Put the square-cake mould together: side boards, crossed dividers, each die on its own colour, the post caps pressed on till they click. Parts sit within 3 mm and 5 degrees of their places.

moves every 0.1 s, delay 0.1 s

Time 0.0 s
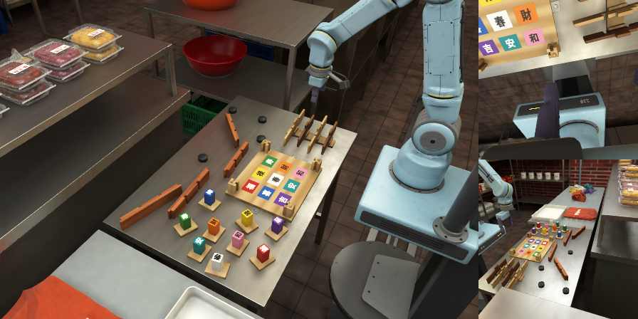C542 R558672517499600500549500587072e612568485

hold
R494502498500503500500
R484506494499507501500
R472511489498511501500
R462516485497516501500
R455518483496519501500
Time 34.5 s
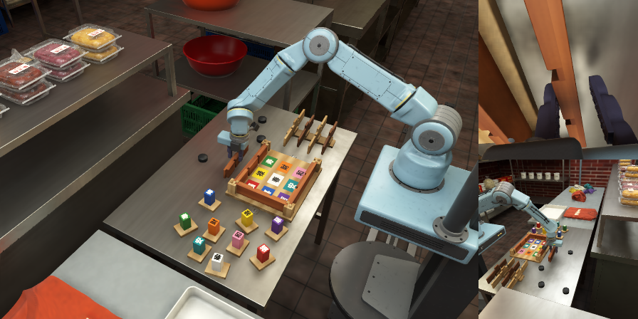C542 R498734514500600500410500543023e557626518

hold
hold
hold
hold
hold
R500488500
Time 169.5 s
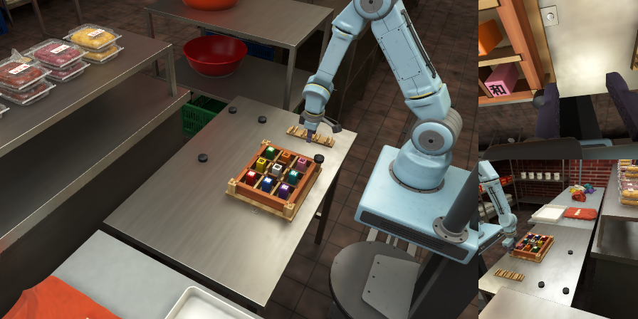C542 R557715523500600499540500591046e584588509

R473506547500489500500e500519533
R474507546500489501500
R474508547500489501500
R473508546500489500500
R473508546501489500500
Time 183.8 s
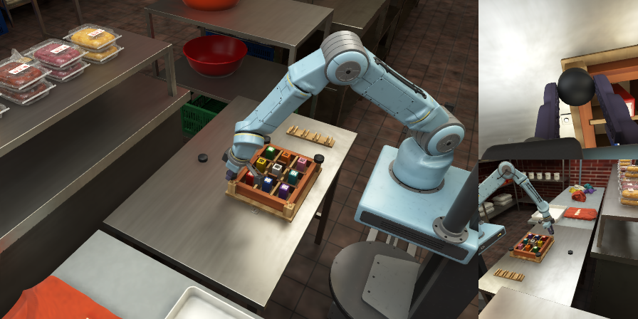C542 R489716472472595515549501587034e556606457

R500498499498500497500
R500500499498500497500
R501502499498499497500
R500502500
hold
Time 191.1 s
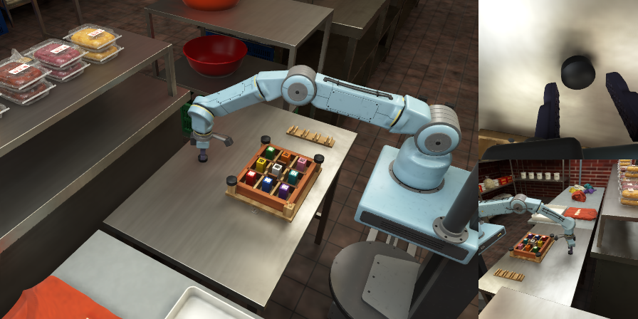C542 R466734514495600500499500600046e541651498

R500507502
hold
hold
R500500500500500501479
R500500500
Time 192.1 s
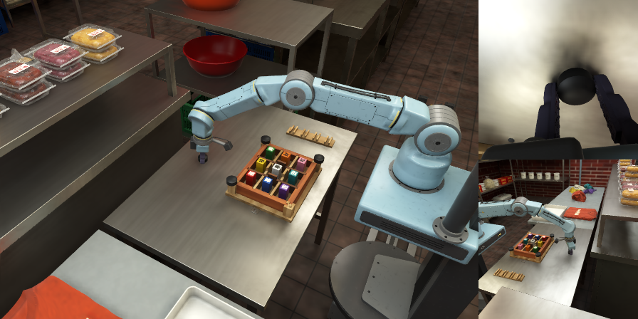C542 R465737515494600500499500600034e541652499

hold
R501489498
R504478496
R513470488
R521469479
R528471472
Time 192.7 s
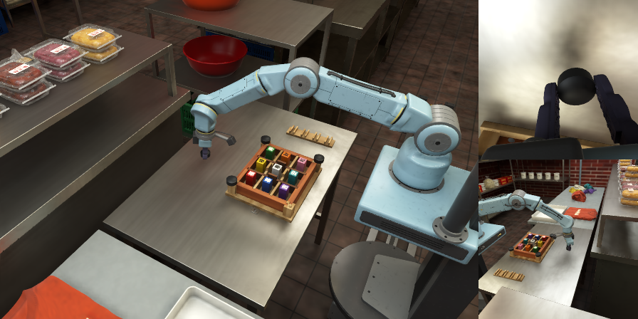C542 R471726510494600500499500600034e544635497

R533477468
R536483465
R537486464
R538490463
R538492463
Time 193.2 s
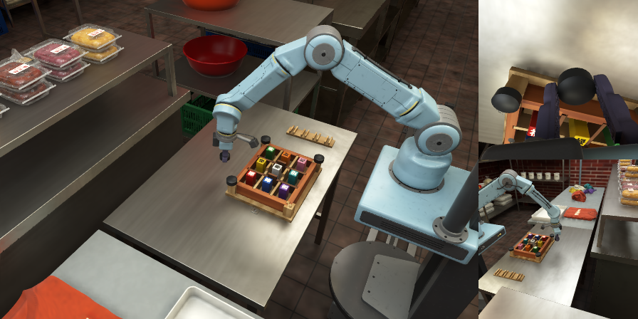C542 R490716491494600500499500600034e553611488

R537494463
R537496463
R537497464
R538498464501500500500
R538499463
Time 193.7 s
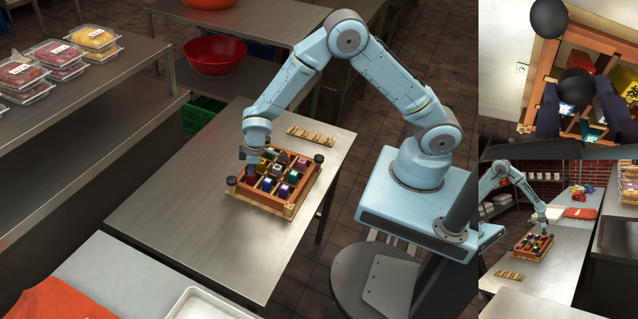C542 R511714471494600500499500600034e562598475

R537501463500500500500
R537502463
R536503464
R532503468
R527504474
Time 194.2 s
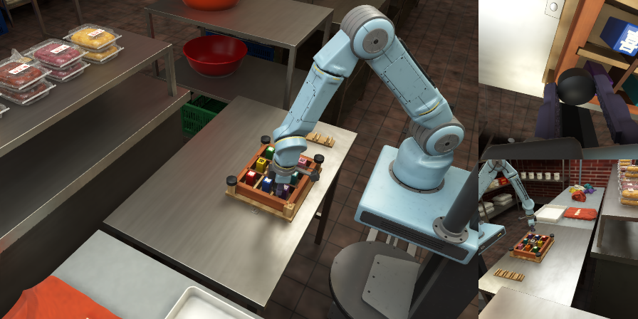C542 R531716452493600500499500600034e569591459

R520505481
R512505488
R506504494
hold
hold
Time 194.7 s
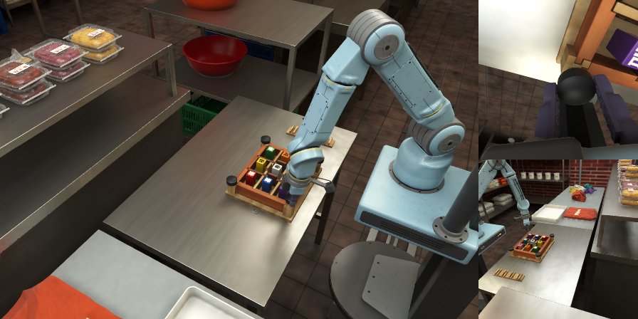C542 R537718446494600500498500600034e570591453

hold
R500504499
R500509498499500499500
R500510499
R500508500
R500506500
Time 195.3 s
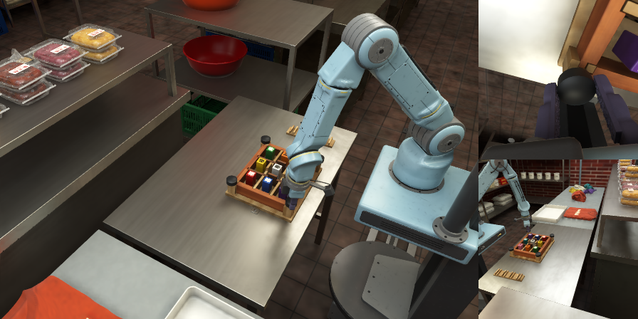C542 R537722445495600499498501600034e567594453

R500507500
R500506501
R501506500
R500505500
R500507500
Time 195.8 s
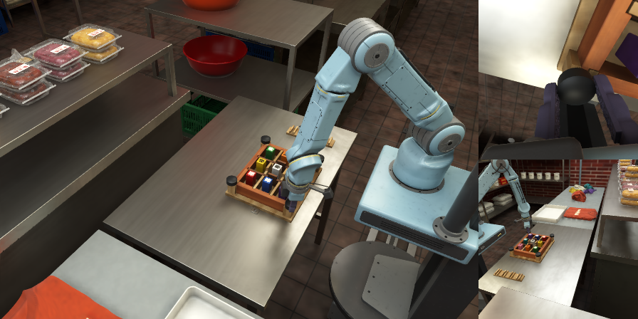C542 R537724445494600500499500600034e565596452

hold
hold
R501504500
R501502500500500499511
hold
hold
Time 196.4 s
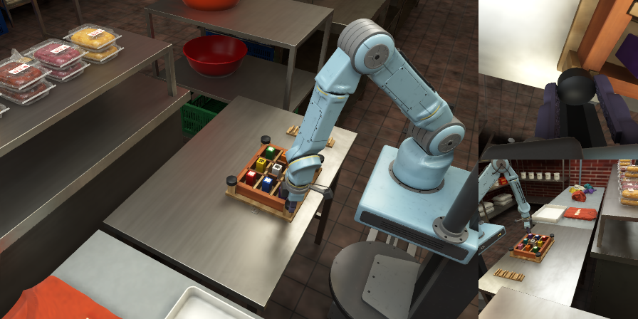C542 R537724445495600500498500600042e565596452

R500500500
hold
hold
R500498500
R500495499
R500487499
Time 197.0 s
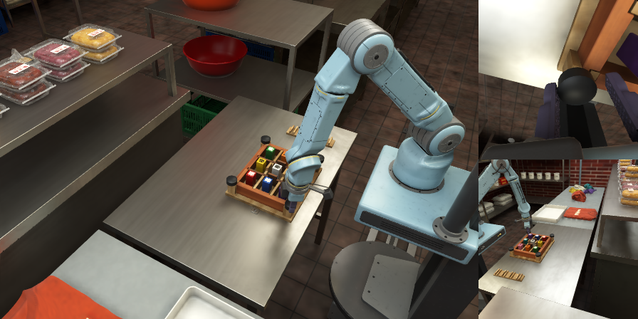C542 R537723445495600500499500600046e566596452

R500477499
R500465500
R500457500500500499526
R500458500500500498500e527476516
R500464500500500497500e522481514
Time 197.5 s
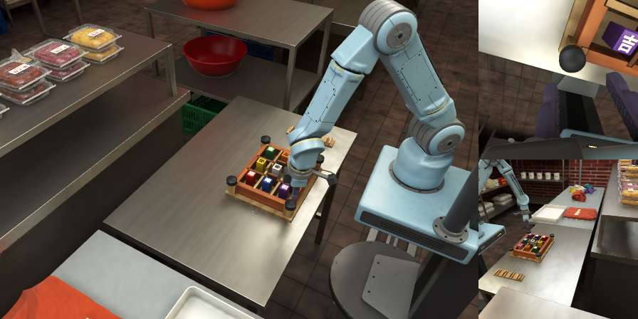C542 R537704445496600500499500600055e578583458

R500474500500500497500
R500482499500500498500
R500492500
R500498501500500499500
hold
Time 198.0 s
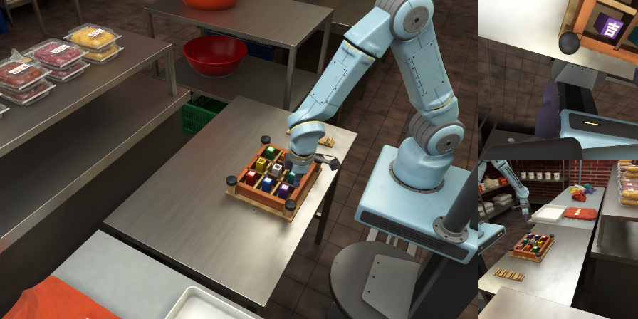C542 R537696445500600500499500600072e584580460

hold
hold
hold
hold
hold
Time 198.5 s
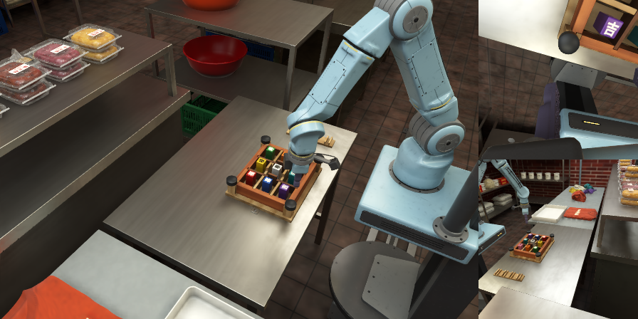C542 R537696445500600500499500600072e583580460

hold
hold
hold
hold
hold
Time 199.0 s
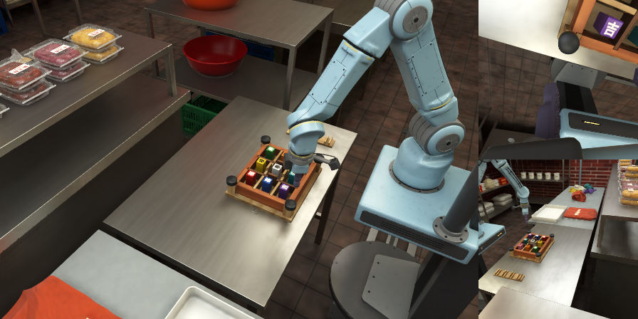C542 R537696445500600500499500600072e583580460

done
